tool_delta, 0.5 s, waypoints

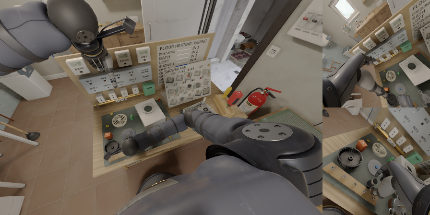R -190 657 229, 0 100 0, -46 0 89, 21, tips 15 21 124, 15 72 126, 6 43 74, -10 40 66, -22 39 59. L -192 254 348, 0 100 0, 45 0 -89, 96, tips 15 12 123, 21 -106 124, 4 -106 125, -13 -107 122, -28 -104 102. Base. Head -27 53. Camera 715, 0 79 61, 100 0 0

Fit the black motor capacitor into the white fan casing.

R500500501500500500491t500506500i500491500m499500499r500500500l501500499 L500500500
